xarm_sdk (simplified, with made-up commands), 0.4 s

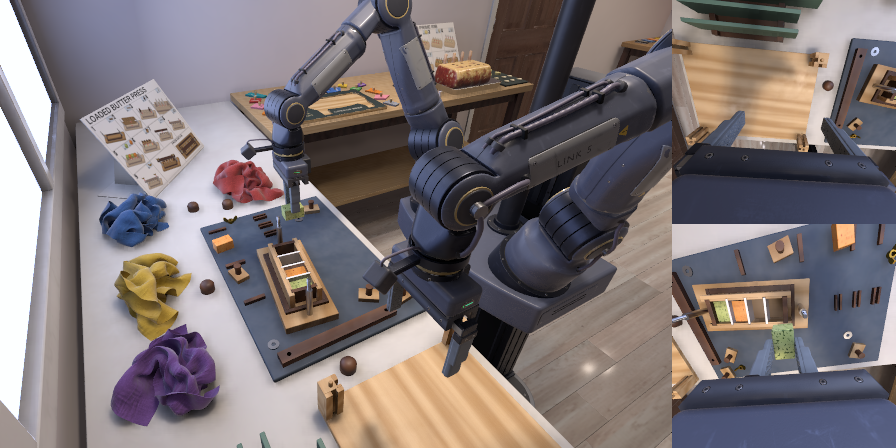R 452 -231 989, 0 4 -100, -8 -100 -4, 29. L 471 250 1064, 0 0 -100, 0 -100 0, 110. Base. Camera 743 493 1486, -40 -71 -58, -88 48 2
right.set_servo_cartesian([451.7, -231.1, 989.3, -177.8, 0.2, -4.6])
right.set_gripper_position(228)
left.set_servo_cartesian([471.0, 250.4, 1064.1, -180.0, 0.1, 0.0])
left.set_gripper_position(850)
base.move(0.0, 0.0, 0.0)

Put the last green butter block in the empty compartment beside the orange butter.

right.set_servo_cartesian([485.5, -176.1, 941.8, -177.2, 0.4, -6.5])
right.set_gripper_position(207)
left.set_servo_cartesian([471.3, 250.8, 1063.9, -180.0, 0.0, 0.0])
base.move(0.1, 0.1, 0.0)
